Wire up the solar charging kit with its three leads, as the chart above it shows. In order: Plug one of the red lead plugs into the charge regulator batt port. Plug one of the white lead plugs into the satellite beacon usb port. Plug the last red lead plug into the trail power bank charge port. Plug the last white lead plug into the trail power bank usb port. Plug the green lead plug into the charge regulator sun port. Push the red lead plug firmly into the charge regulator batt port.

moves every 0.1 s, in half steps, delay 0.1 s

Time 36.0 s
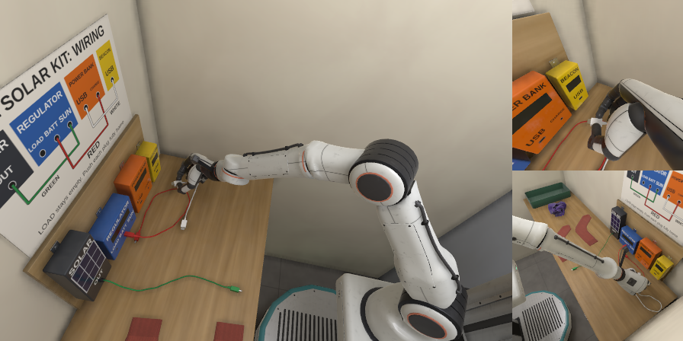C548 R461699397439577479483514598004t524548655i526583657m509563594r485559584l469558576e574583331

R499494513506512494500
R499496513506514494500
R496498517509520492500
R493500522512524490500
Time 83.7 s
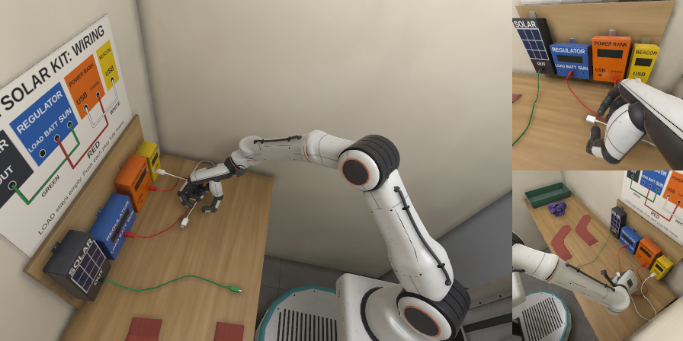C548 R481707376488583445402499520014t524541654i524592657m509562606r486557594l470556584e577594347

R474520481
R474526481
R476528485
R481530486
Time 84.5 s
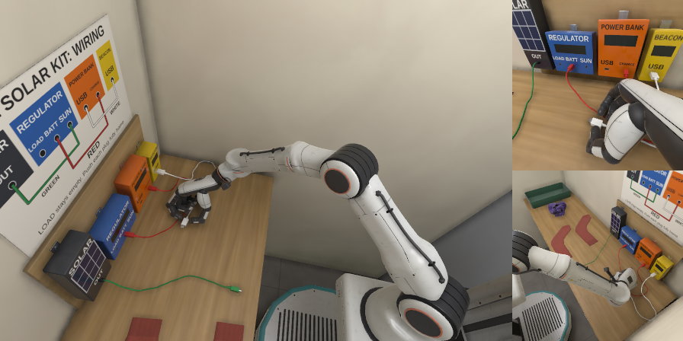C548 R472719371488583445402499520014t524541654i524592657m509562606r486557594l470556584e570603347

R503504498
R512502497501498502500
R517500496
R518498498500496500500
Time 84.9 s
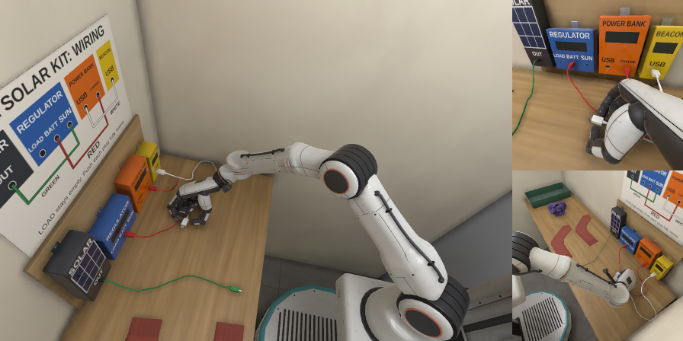C548 R473720370488583445402498519014t524541654i524592657m509562606r486557594l470556584e570603348

R516500499
R509502499500496500500
R502504499500498500500
hold
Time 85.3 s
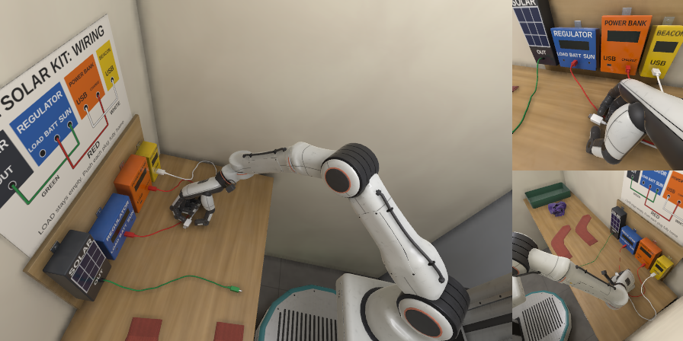C548 R476721370489583445401498516014t524541654i524592657m509562606r486557594l470556584e571603348

hold
hold
R502500496500510500500
R503500493500524500500i500501500
R505500492499526498500
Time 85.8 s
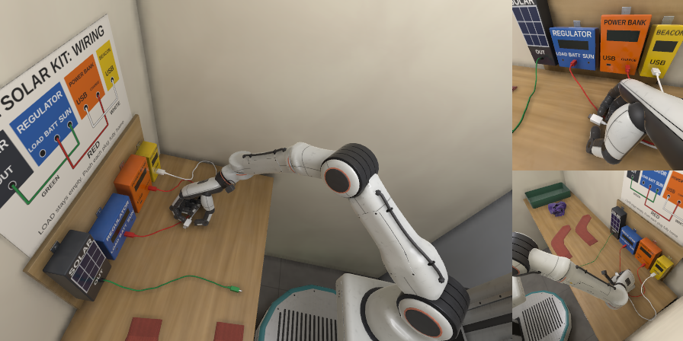C548 R475721370487583445402498519014t524541654i525591656m509562606r486557594l470556584e571603348

R503500493501514497500
R501500497502504499500t500506500i500496500
R502500499t500505500
Rt500504500i500496500
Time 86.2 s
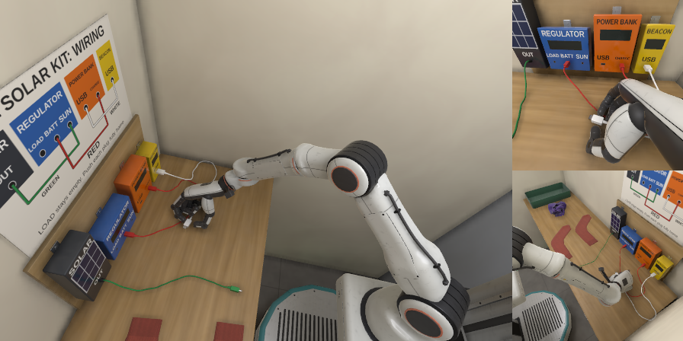C548 R475721369481583448405498531013t524542654i525592656m509562606r486557594l470556584e572598345

Ri500495500
Rt500501500
Rt500502500i500495500
Rt500503500i501495500
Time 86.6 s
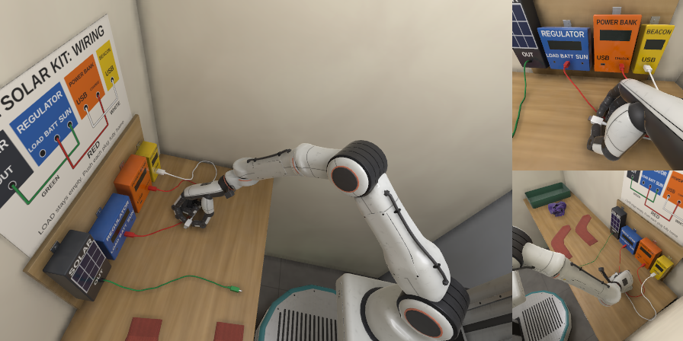C548 R475721370481583448405498531007t524547654i525588657m509562605r486557594l470556584e572598345

Rt500503500i501495500
Rt500503500i500495500
Rt500501500i500498499m500500499
Rt501503498i501495497m500500496r500500497l500500497
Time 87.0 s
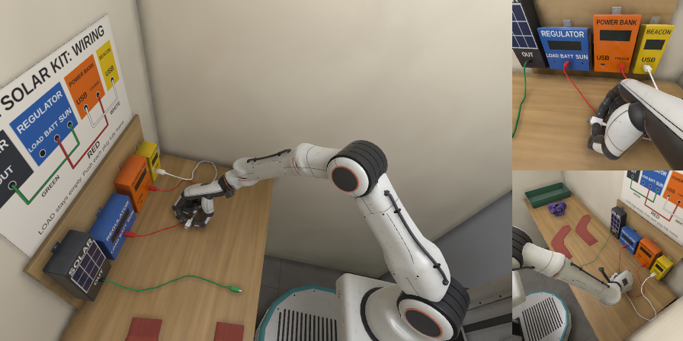C548 R475721370481583448405498531003t524549655i526584657m509562605r486557594l470556584e572598345

R503500498t501506497i501493496m500499495r500500496l501500496
Ri501493497m500500495r500500496l501501496
Rm500500495r500500496l501501496
Rm500500496r500500496
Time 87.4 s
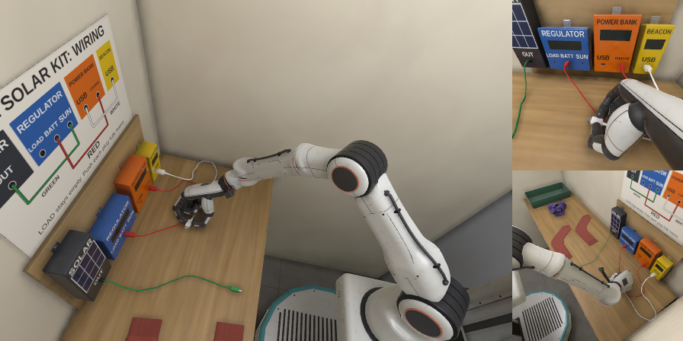C548 R475721369481583448405498531002t525549654i526583656m509561600r486557590l470556581e572598345

Rm500500496r500501496l500501497
Rm500500496r500501496l500501497
R502494499t500504498i500495498m500500496r500501496l500501497
R501484497t500504499m500500496r500501496l500501497
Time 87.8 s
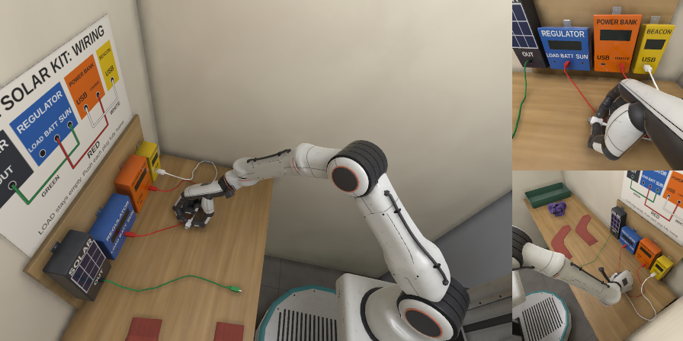C548 R475721369481583448405498531002t524549654i526583656m509562594r486558585l470557576e572598345

R501478497501500502500t501503499i501496499m500501497
R501476497t501503499m500502499r499502499l500501499
R502474499501502502500
R498466501501504504500m500500502r499501501l501500501
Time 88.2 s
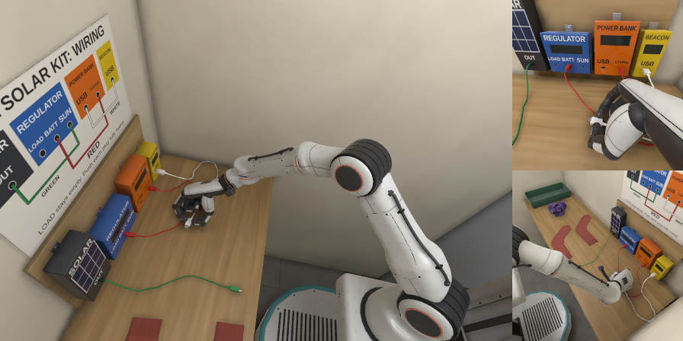C548 R475718369481583448405498531003t524549654i526583657m509563590r486559581l469559573e573596344

R498464501496506505500t500503499l501499502
R498468501492512505500i500497498m500499502r500500501
R498472501489520505500m500500502r500500501
R500476500485524503500r500500501
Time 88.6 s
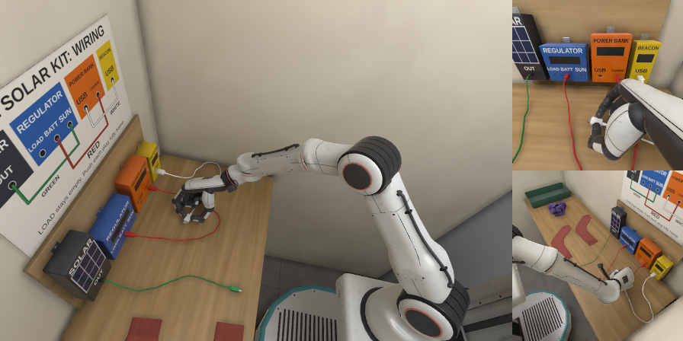C548 R474710370475581447407495537003t524549655i526583657m509563592r485560582l469558575e575591342

R497474499483526504500
R496474501482530502500t501502499m500500501r500500501l501500501
R494472502483532499500
R493472500485534495500
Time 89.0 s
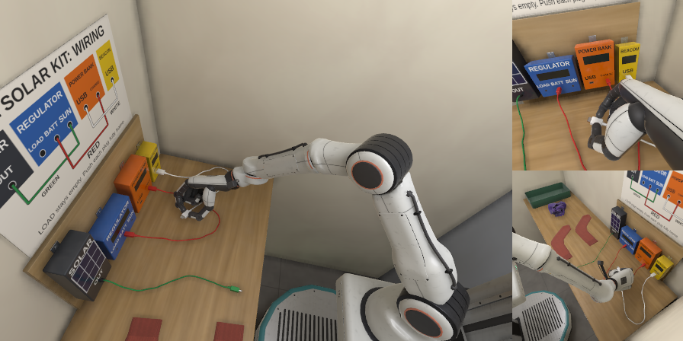C548 R472705370462574444417499555003t524549655i525583657m509563594r486559584l469558576e578587340

R492472498487534494500t500503499
R490472499490534492500
R486472500492534491500
R483472499495534489500
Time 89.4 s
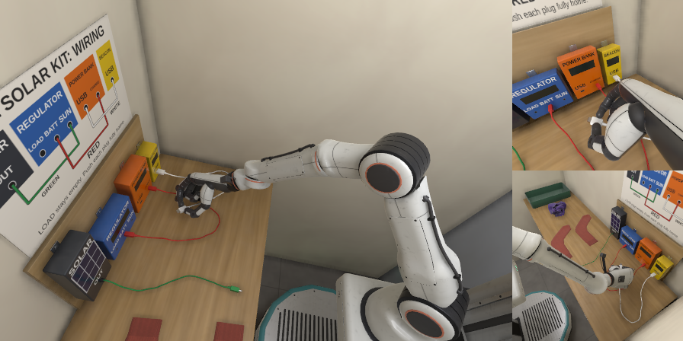C548 R470699371450569448434509575002t524549654i526583656m509563594r486559584l470558576e580580333

R480478499497534488500
R475484502500534486500
R474494500502534484500
R474502500505534485500
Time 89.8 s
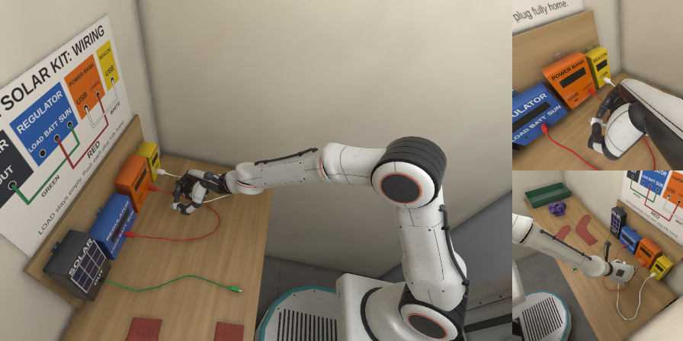C548 R465695372444572459458517589002t524549654i526583656m509563594r486559584l470558576e580576325

R476508499509534485500
R475508497512534485500
R475508495513532487500
R476508496515532490500
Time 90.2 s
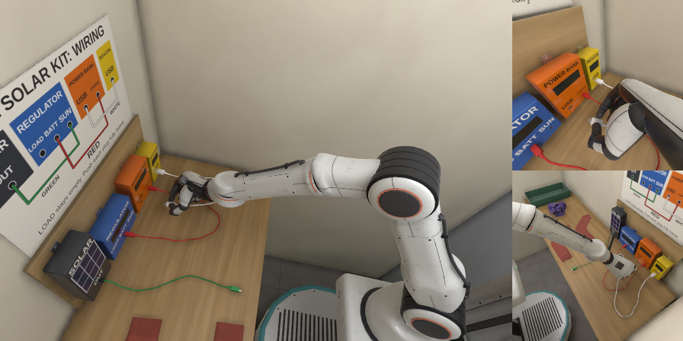C548 R459697373444580478484516597002t524549654i526583656m509563594r486559584l470558576e575576318

R476506496517528494500
R475506497519524497500
R473508499518520498500
R468510499513514501500
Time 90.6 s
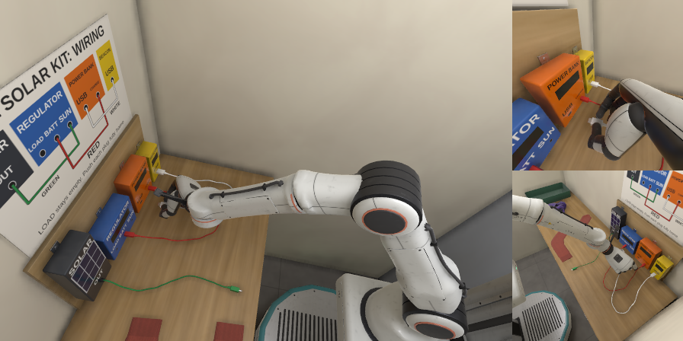C548 R454699373446584499506505600002t524549654i526583656m509563594r486559584l470558576e567581313

R468510502509508503500
R473508503i500498500m500500501l500499501
R483504504r500499501
Rm500500502
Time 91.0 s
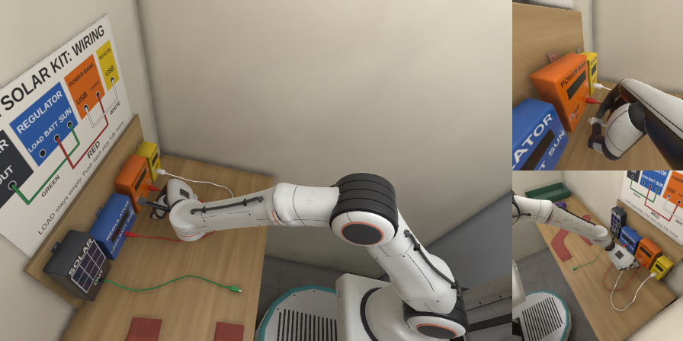C548 R447701374445583508513499599002t524549654i525583656m509563595r486559584l470558576e560587312

Rl501500501
R502498499501500502500
hold
hold
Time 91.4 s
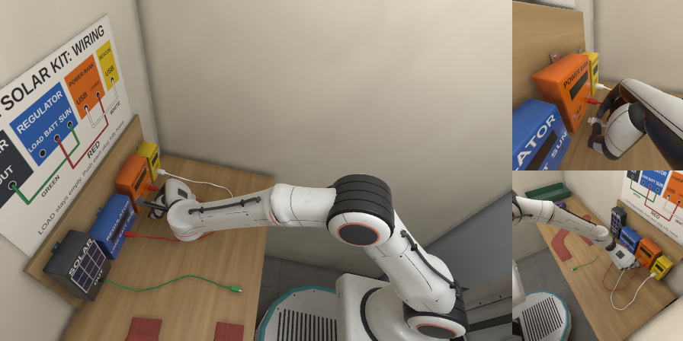C548 R446701375445583509513498599002t524549654i525583657m509563596r486559585l470557577e560588312

hold
R505502497
R510510493
R517522486
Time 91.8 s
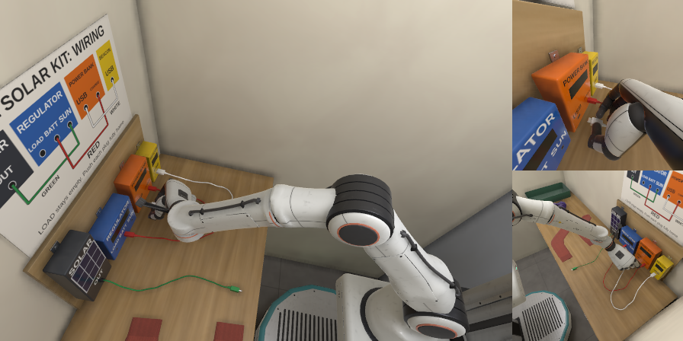C548 R447702374445583509513498599002t524549654i525583657m509563596r486559585l470557577e560588312

R523534480
R525540479
R522542479
R517540482
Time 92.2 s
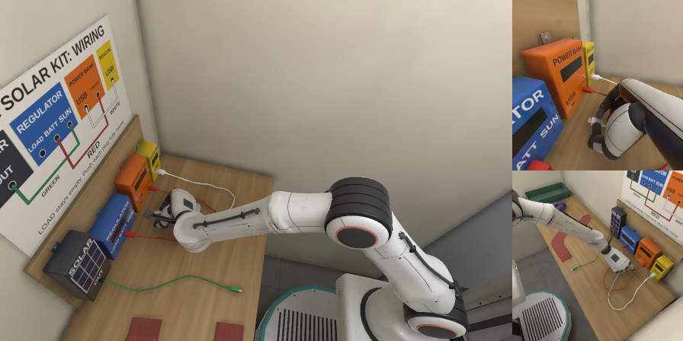C548 R451710370445583509513498599002t524549654i525583657m509563596r486559585l470557577e559589311

R513536487
R512530492
R509524496
R506516498
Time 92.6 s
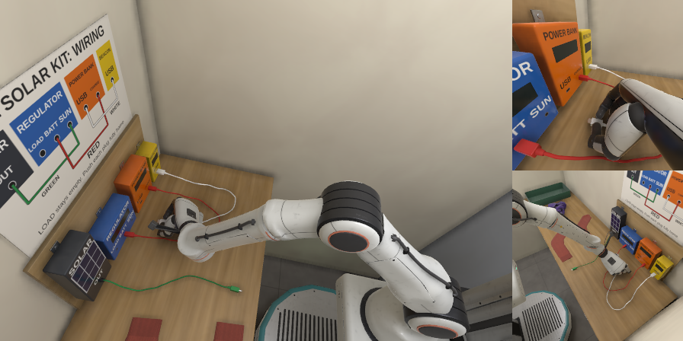C548 R453718368445583509513498599002t524550654i525583657m509563596r486559585l470557577e557591310

R502514499
Rt500501500i500499500
R502502499t500499500i500501500
Rt500498500
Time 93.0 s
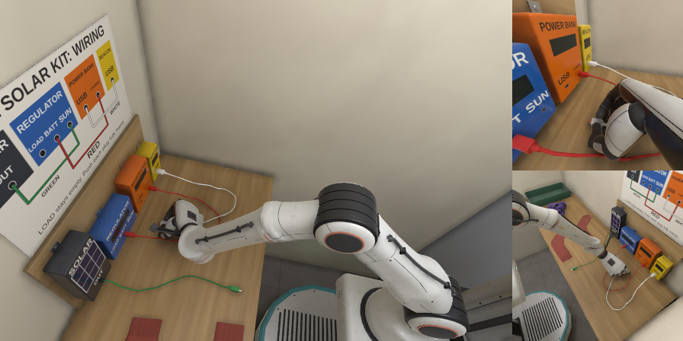C548 R454720367445583509513498599002t524549654i525583657m509563596r486559585l470557577e555593310

R504502499t500497500i500502500
R511502498t500497500i499503500
R518500498t500497500i499504500
R522498497m500500501r500500501l500500501
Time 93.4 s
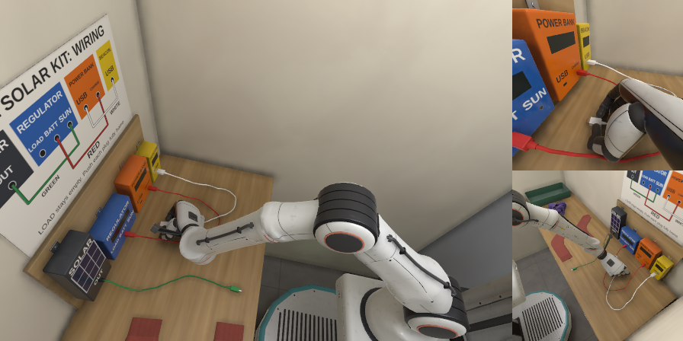C548 R455721367445583509513498599007t524546654i525586657m509563596r486559585l470557578e555593310

R522498497t500499500m500500503r500500503l500499502
R518500498r500498504
R512498500m500500503r500498505l500500502
R507498500m500500503r500499504l501500502
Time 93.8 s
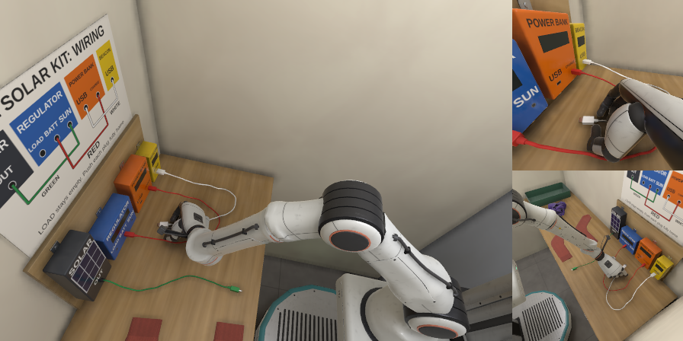C548 R459721367445583509513498599010t524545654i525589657m509563599r486557589l469556580e557591310

R503498501i500499499m500500503r500500503l501500502
Rm500500503r500501502l500500502
Rm500500503l500500503
R501498502500498500500r500500501
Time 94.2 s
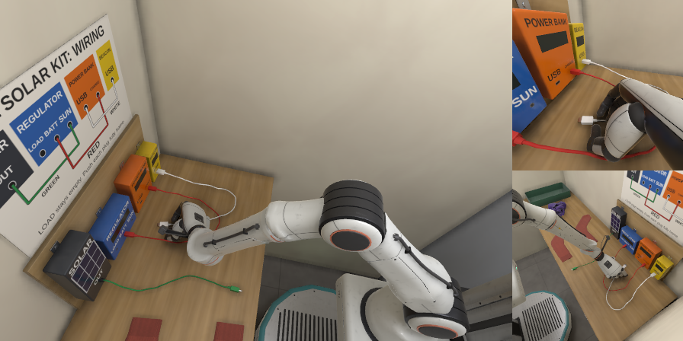C548 R459721367445583509513498599009t524545654i525588656m509562603r486557593l469556582e557591310

R499498503501490497500m499500502
Rl501499501
Rm500500501
hold
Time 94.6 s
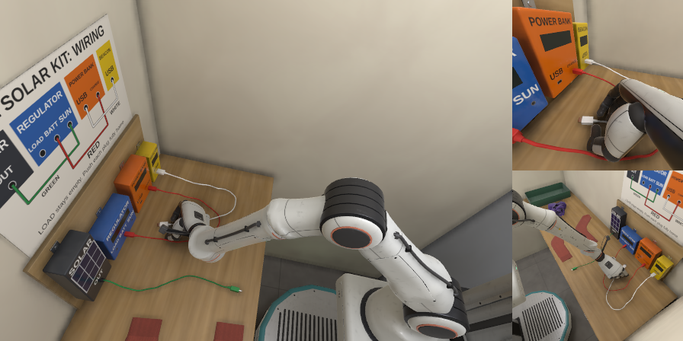C548 R459721367445584506509498600009t524545654i525588656m509562605r486557594l470555585e558590311

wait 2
R502498496501502502500
R502500496
R502502499500502500500
Rt500505500i500495500
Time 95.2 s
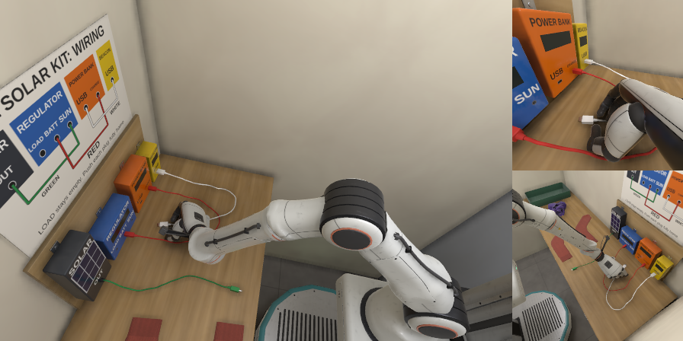C548 R459721366445583507510498600009t524545654i525588656m509562605r486557594l470555585e557591311

hold
Ri501495500
Rt500502501i501495500
Rt500502501i501495500
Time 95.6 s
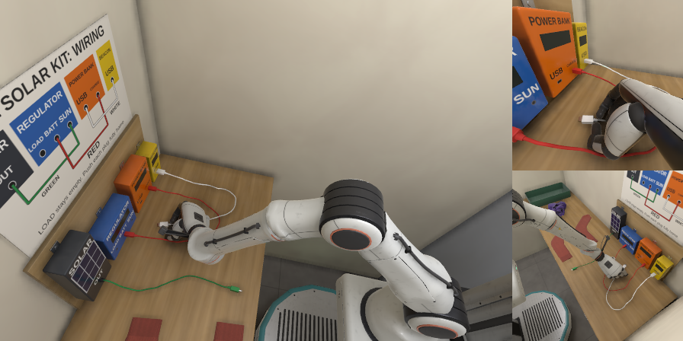C548 R459721366445583507510498599002t525549654i525584657m509562605r486557594l470555585e557591311

Rt499503500i500495500
Rt499504500i500495500
Rt499500500i500495500
Rt499501499i500498499
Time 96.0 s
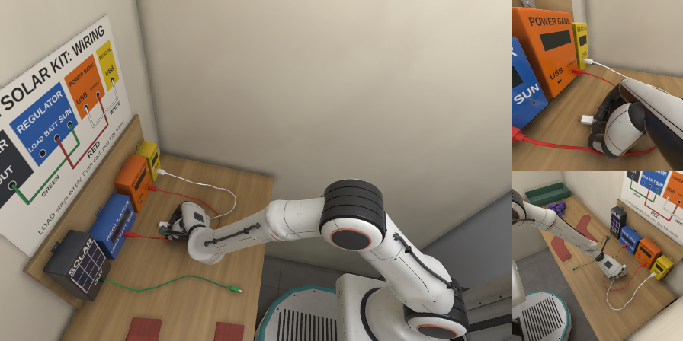C548 R459721366445583507510498599000t525552655i526578657m509562605r486557594l470555585e557591311

Rt500505498i501495497m500500497r500501497l500501497
Rt500509497i501492496m500499495r500500496l501500496
R502498499i501493497r500500496l501501496
Rm500500495r500500496l501501496
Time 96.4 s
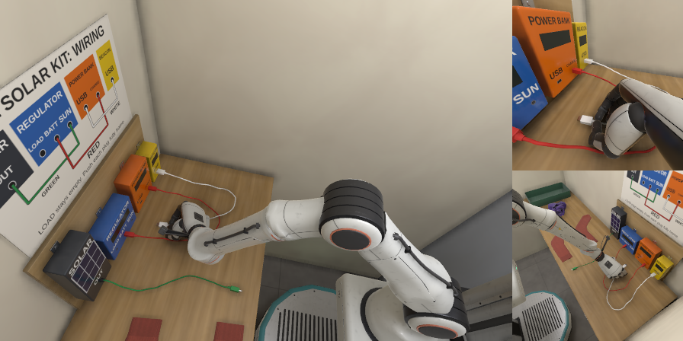C548 R459722367445583507510498599000t525554654i527574656m509562602r486557591l470556582e557591311

Rm500500495r500500496
Rt500504498i501496498m500500496r500501496l500501497
R503494501m500500496r500501496l500501497
R503488501t500505498i501495498m500500496r499501496l500501497
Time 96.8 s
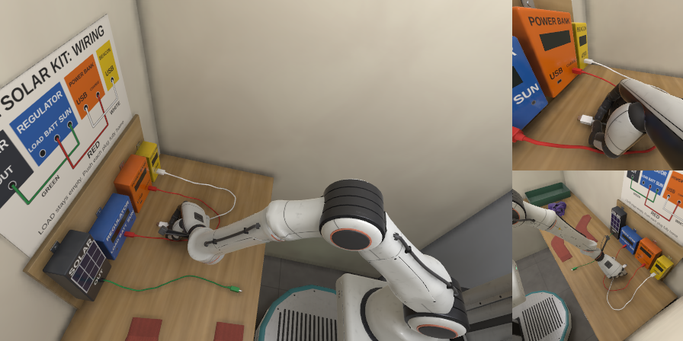C548 R459721366445583507510498599000t525554654i527574657m509561596r486557586l470557578e557591311

R501482502499500503500m500500496r499501496l500501497
R501480502m500501497l500501497
R504476502501500502500i501495497m500502498r500502498
R502470503
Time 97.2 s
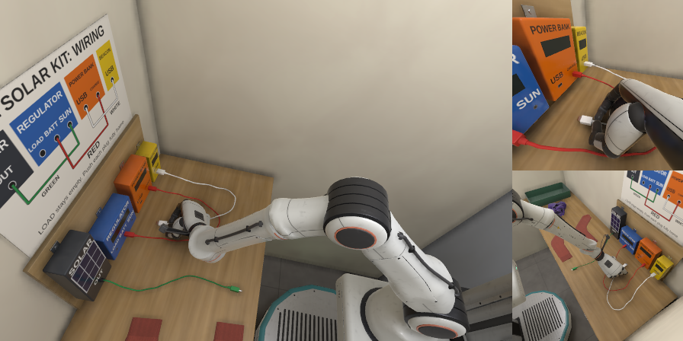C548 R459718367444583507510498599000t525554655i527574657m510562591r486558581l469559574e559589311

R502464506497502495500m500501498r500502499
R499460510491502489500
R496454517492502491500t501506497i501494497r499501499
R494450523498502497500t501507497i501493496
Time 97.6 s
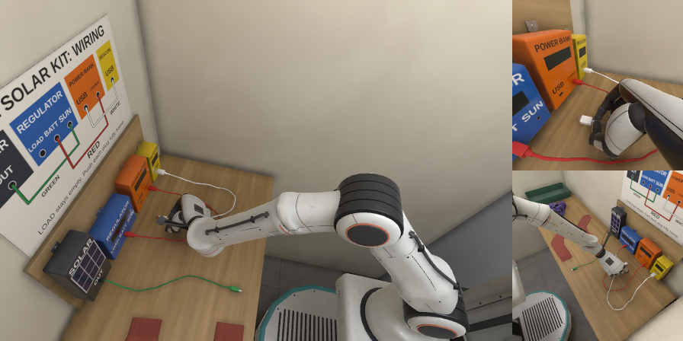C548 R459711368447585506511500599000t525554655i527574657m510564589r486560580l469559573e562585310

R489454524502502503500t501506497i501494497
R483470518505502508500t500506498i501495498r500501499
R479482511505500508500
R479494504503500505500i501494497
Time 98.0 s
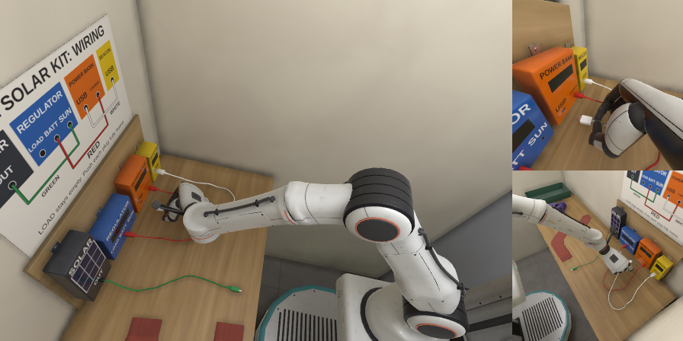C548 R456702373446584507513500599000t525554655i527574657m510564589r485561580l469559572e565583311

R485498503502500503500t501506497
R493498500
hold
R502498499501500502500
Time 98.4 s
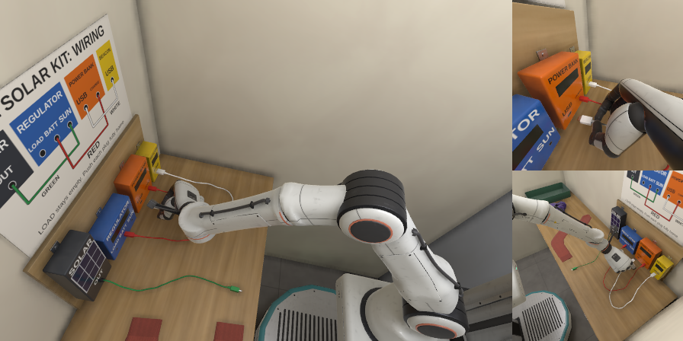C548 R453702374444583508513499599000t524555655i526574657m510564589r486561579l469559572e563584311

hold
hold
hold
R498496501498502501500
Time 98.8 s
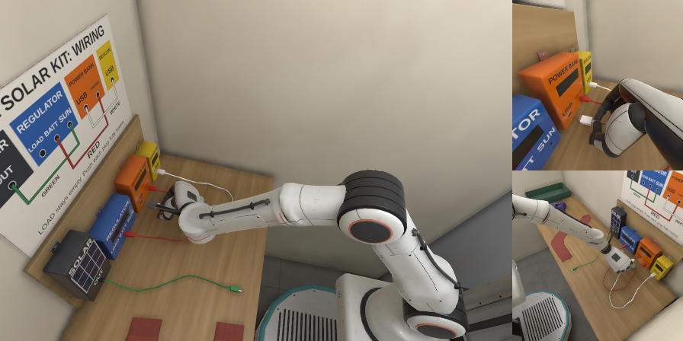C548 R453702374444582508513498599000t524555655i526574657m510564589r486561579l469559572e563584311

R494496502496504501500
R488496503493504500500
R485496503491504501500
R485496503492504503500t501507497i501493496
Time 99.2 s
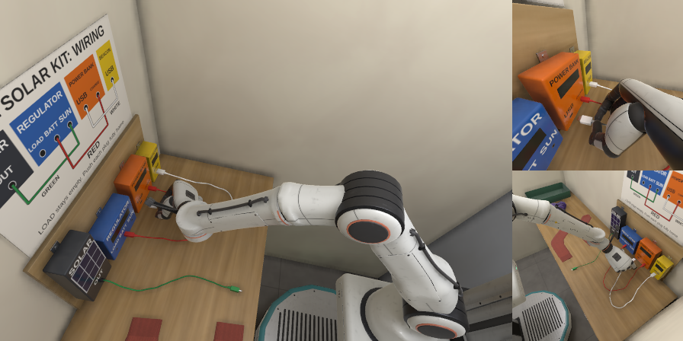C548 R451702374444582507515501599000t524555655i526574657m510564589r486561579l469559572e562585312

R487498502494504502500t501508496i502492495
R489498502t501509496i502491495
R491496501t501508496i502492495
R494496502t501506497i501494496
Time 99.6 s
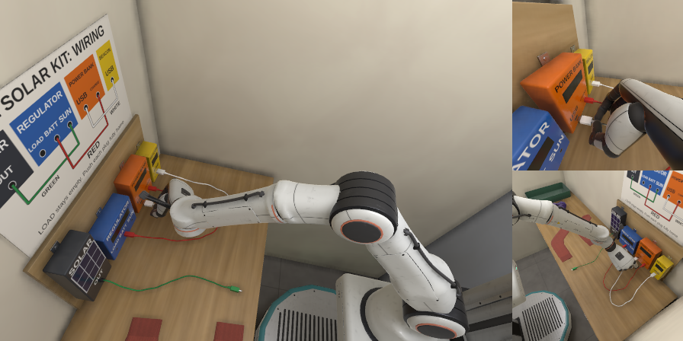C548 R448702374443582505518506598000t524555655i527574657m510564589r486561579l469559572e561587312

R496498501
hold
hold
Rt501508497i501492496
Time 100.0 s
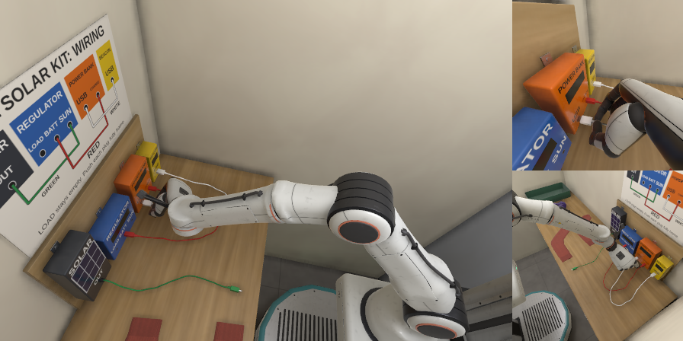C548 R446701375443582505518506598000t524555655i527574657m510564589r486561579l469559572e560588313

Rt501509496i501491495
Rt502511495i502490494
R499498498t502511494i502489493
R496498498t502512494i502488493
R493498500
R491498501
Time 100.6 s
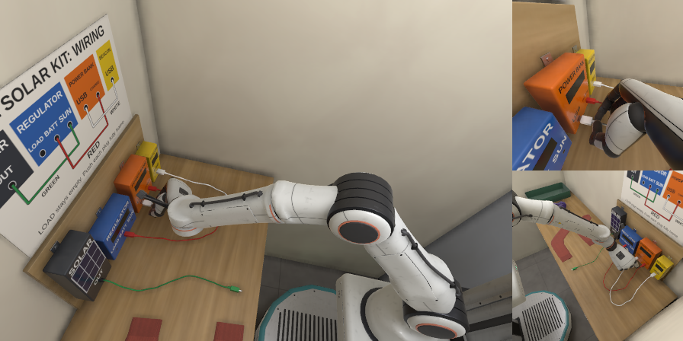C548 R446701375443582505518506598000t524555655i526574657m510564589r486561579l469559572e560588313

R490496499
R489494498
R487494499
R487494499
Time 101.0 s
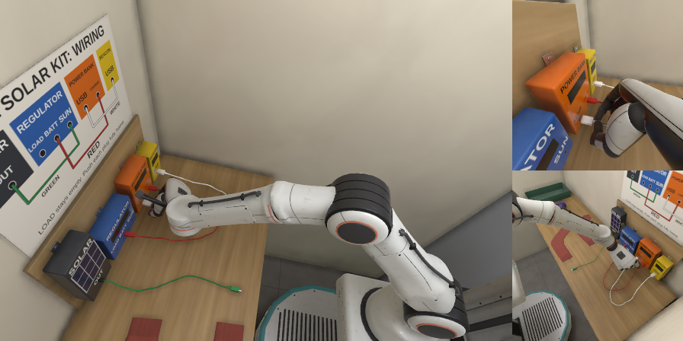C548 R445702375443582505518506598000t522555655i526575658m510564589r486561579l469559572e560589313

hold
hold
hold
hold
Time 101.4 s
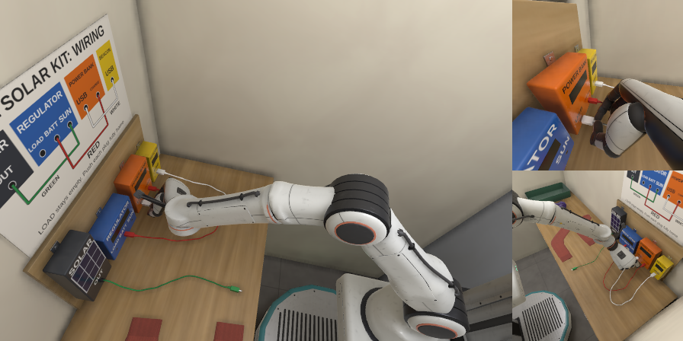C548 R445702375443582505518506598000t522555655i526575658m510564589r486561579l469559572e559589313

hold
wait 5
R490494499
R487494499
R484494498
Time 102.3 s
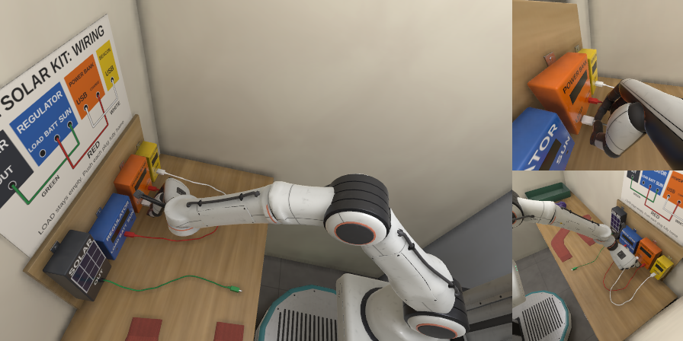C548 R445702375443582505518506598000t522555655i526575658m510564589r486561579l469559572e559589313

R484496498
R484496498
R483496499
hold
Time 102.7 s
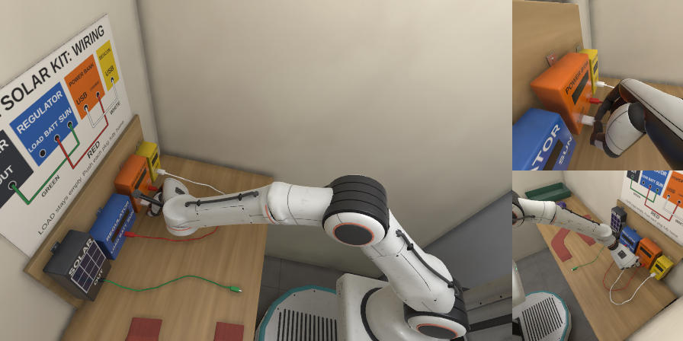C548 R444702375443582505518506598000t523555655i526575658m510564589r486561579l469559572e558590313

hold
R486496500t503510495i502488493
R490496499i502489494
R496496501t503509496i502490494
R500498500t503508496
